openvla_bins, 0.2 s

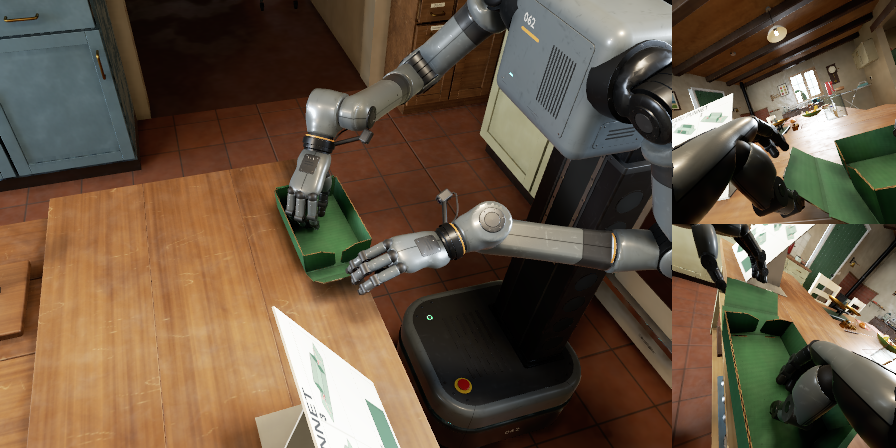R -40 -16 1134, 4 76 65, -44 60 -67, 23, tips 17 27 124, 25 67 125, 6 67 124, -14 67 121. L 58 86 963, -68 54 50, 62 6 78, 60, tips 17 -8 123, 27 -84 125, 6 -85 124, -16 -85 121. Base. Camera 799, 3 -72 -70

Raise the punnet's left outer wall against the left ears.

128 128 128 128 128 128 78 128 128 128 128 128 128 128 128 128 128 128 128 126 119 126 129 131 125 159 128 128 128 128 128 128 128 128 128 128 128 128 128 128 128
